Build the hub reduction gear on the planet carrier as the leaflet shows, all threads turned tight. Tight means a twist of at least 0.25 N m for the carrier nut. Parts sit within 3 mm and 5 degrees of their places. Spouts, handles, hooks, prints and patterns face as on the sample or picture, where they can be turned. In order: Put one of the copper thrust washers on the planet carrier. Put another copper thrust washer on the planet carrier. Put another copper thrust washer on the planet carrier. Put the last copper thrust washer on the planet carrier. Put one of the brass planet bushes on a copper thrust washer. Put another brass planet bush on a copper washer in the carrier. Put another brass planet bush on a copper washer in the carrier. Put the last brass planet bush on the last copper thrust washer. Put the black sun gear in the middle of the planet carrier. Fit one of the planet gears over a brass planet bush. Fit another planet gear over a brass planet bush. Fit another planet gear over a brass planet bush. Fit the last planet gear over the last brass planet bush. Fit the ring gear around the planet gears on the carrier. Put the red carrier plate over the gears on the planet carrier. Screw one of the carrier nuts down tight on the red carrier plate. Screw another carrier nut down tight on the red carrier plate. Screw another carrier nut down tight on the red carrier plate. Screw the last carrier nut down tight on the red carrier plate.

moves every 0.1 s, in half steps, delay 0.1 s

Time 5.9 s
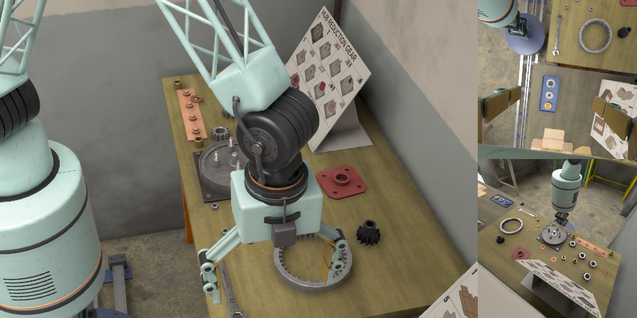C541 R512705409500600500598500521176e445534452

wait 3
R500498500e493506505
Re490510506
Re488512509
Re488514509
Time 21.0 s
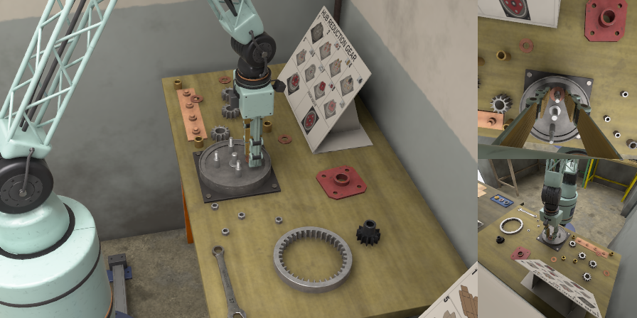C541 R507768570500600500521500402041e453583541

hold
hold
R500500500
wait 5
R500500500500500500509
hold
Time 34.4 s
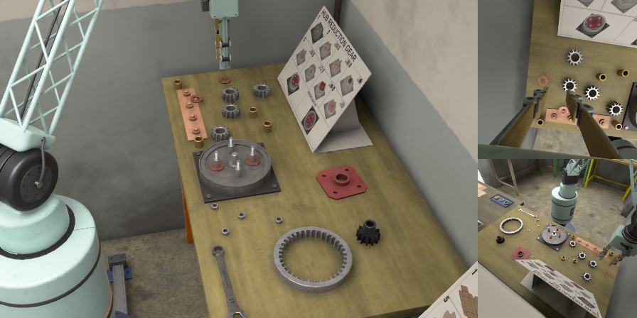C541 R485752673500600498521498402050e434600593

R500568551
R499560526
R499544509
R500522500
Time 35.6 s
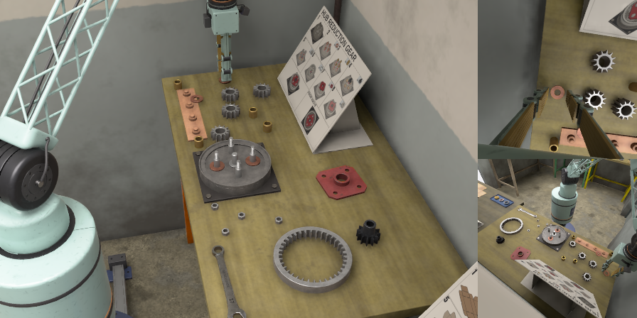C541 R485773685500600500521500402050e439615606

R500516500
hold
hold
R500502500500500500490
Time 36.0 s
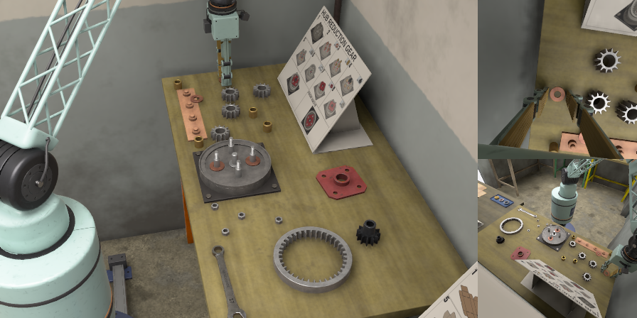C541 R485777685500600500521500402050e439616607

hold
hold
hold
hold
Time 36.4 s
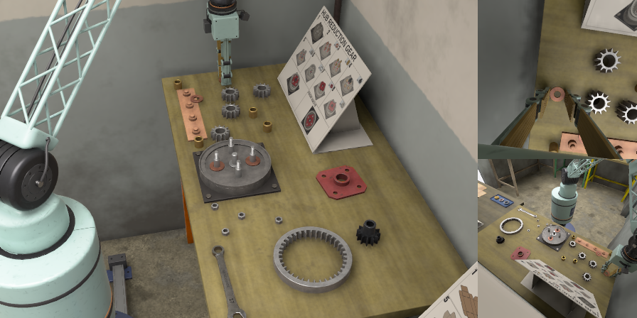C541 R485777685500600500521500402041e439616607

hold
R500492500
R500476500
R500448500
R500426496
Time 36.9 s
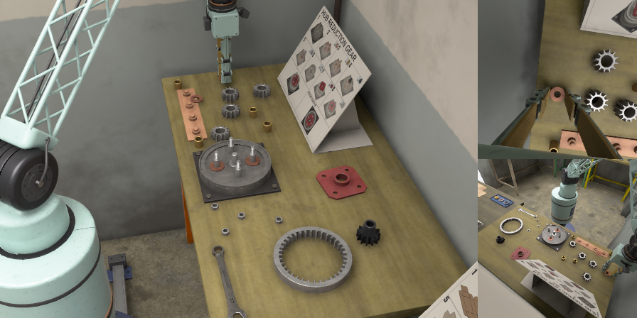C541 R485773685500600500521500402041e439615606

R500414483500494500500
R502416467500488500500
R504434438498482501500
R506456414498476501500
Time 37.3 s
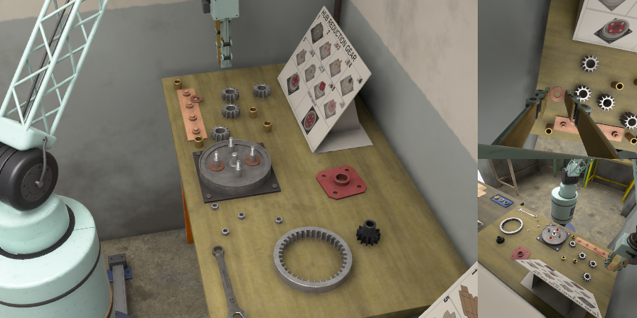C541 R485755679501600501527501404041e435605597

R506476404498468501500
R506486399496462501500
R506496399496454501500
R507498396496448501500
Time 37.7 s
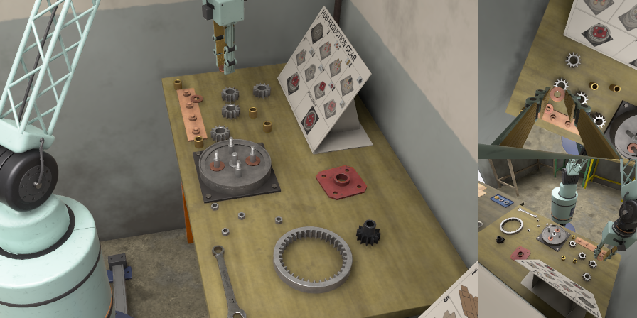C541 R487751658501600501551501414041e434593583

R507500396496442501500
R507500396496436500500
R506500397496436500500
R506500397496436500500
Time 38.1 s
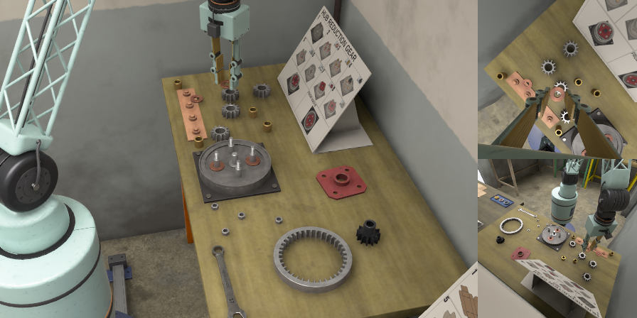C541 R488750635500600502584501446041e434585570

R507500396496440500500
R507500396496448500500
R506500397496456500500
R506500399496462500500
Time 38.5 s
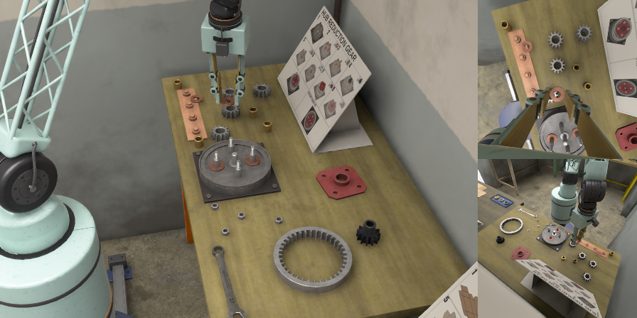C541 R490750612500600502599500486041e433579557

R506500399496468500500
R508502398494476500500
R507506405494484500500
R505510419496490500500
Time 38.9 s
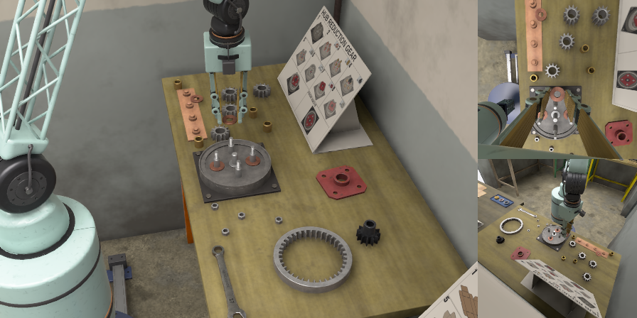C541 R491751590500600502600500508041e433574545

R503518447
R503524473496498500500
R501520491
hold
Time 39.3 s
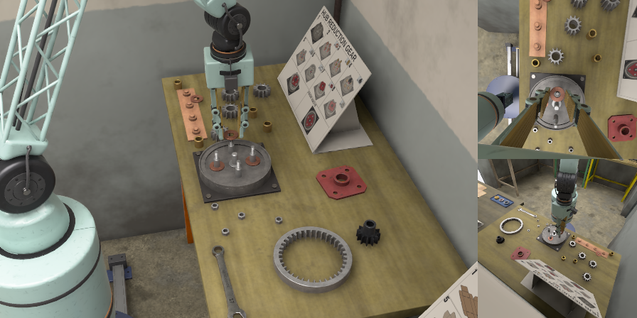C541 R492755580500600501599500512041e435573540

hold
hold
hold
R501502502
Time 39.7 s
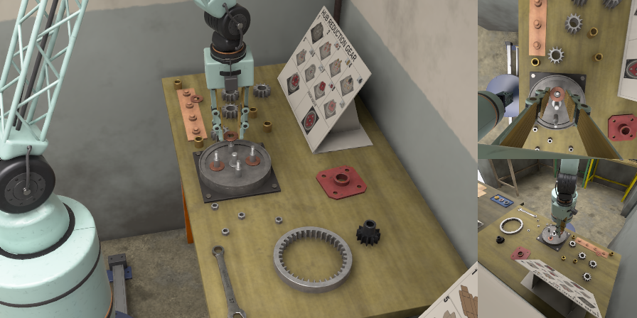C541 R492755580500600500599500512041e436574541

R502508499
R502510499
R500510500
R500510500
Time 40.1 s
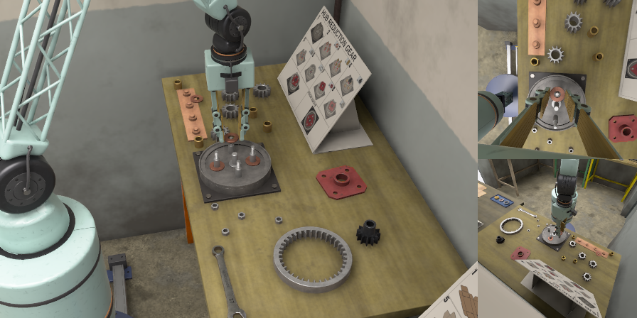C541 R492756580500600500599500512041e437575541

R500512500
R500512500
R500510500
R500510500
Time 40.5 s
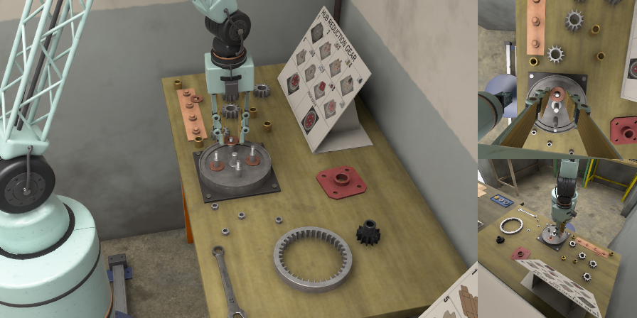C541 R492759580500600500599500512041e438576543

R500510500
R500510500
R500510500
R500510500
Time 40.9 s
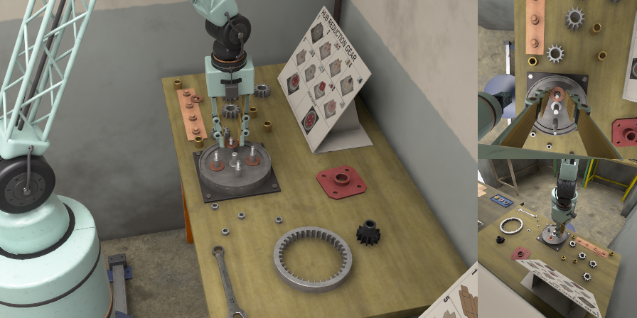C541 R492761580500600500599500512041e440577544

R500510500
R498510501
R500512500
R500512500
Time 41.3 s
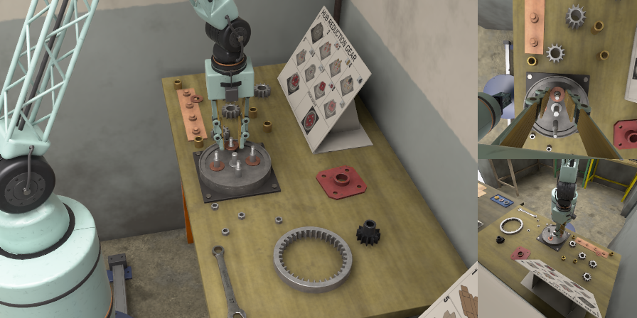C541 R492764580500600500599500512041e441578545

R500510500
R500510500
R500510500
R500510500
